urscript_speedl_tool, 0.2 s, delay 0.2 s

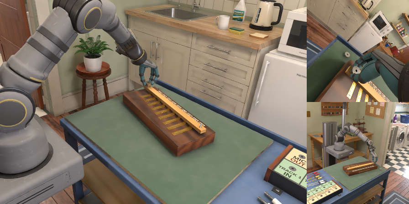R -2 447 947, -1 100 -1, 85 1 53, 18, tips 11 24 104, 20 53 105, 6 56 105. Base. Camera 540, 2 49 87, 100 -5 0

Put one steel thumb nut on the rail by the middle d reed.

speedl(in_tool([-0.005, 0.000, 0.000, 0.01, 0.00, 1.92]), a=5)
rq_move(246)
set_thumb([0.000, 0.000, 0.000])
set_index([0.000, 0.000, 0.000])
set_middle([0.002, 0.006, 0.004])
set_base([0.000, 0.000, 0.00])
